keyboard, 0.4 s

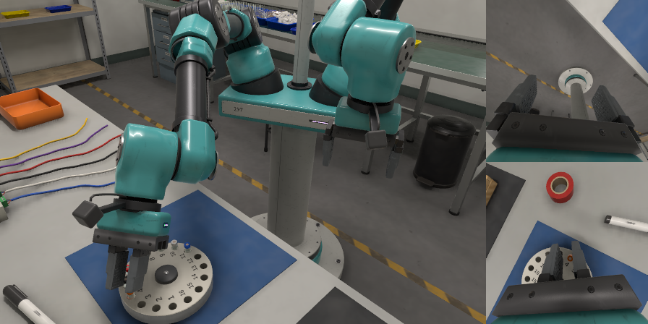R -171 434 369, -12 77 -63, -98 0 19, 19. L 198 337 543, 0 100 0, -93 0 36, 94. Camera 500, 0 53 85, 100 0 0

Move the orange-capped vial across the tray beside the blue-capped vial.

R> a1 f15
